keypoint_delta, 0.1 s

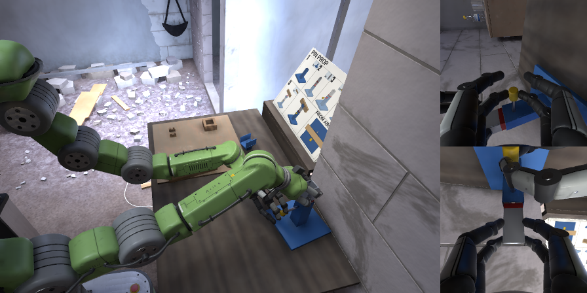R 269 641 515, 69 66 30, -40 0 91, 27, tips 18 -21 146, 18 22 146, -18 22 146, -18 -22 147. L 188 720 478, 59 31 -75, -10 94 31, 32, tips 18 24 147, 18 -24 147, -18 -14 144, -18 15 145. Base. Camera 825, 0 67 74, 100 -1 0

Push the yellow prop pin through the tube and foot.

R500500500494499514506499487t501526488i501466483m501466483r501532485 L504500503501504501502495498t500499500i500501500m500512495r500488495 B500500500
